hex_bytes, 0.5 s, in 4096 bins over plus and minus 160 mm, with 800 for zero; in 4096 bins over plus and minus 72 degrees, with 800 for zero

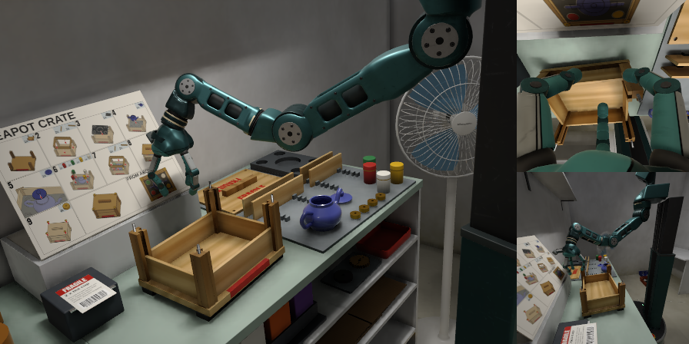R -238 443 1058, 4 100 -4, 96 -3 27, 66, tips 0 -42 153, 36 21 153, -36 20 152. Base. Camera 619, -4 37 93, 99 11 0

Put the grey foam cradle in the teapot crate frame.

D39B814DB80F80E98564F8007D18018308238017D2822801800800800
